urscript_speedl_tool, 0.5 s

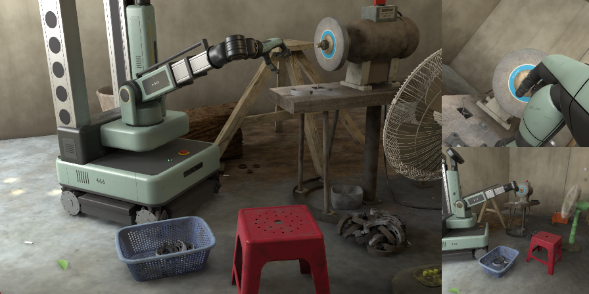R 215 271 1792, 58 73 36, 56 -68 46, 46, tips 15 5 124, 15 89 126, 7 44 75, -10 40 66. Camera 927, -1 31 95, 100 4 0

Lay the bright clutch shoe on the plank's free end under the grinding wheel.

speedl(in_tool([-0.001, 0.001, -0.012, 0.04, 0.00, 0.00]), a=5)
rq_move(131)
set_thumb([0.000, 0.000, 0.000])
set_index([0.000, 0.000, 0.000])
set_middle([0.000, 0.000, 0.000])
set_ring([0.000, 0.000, 0.000])
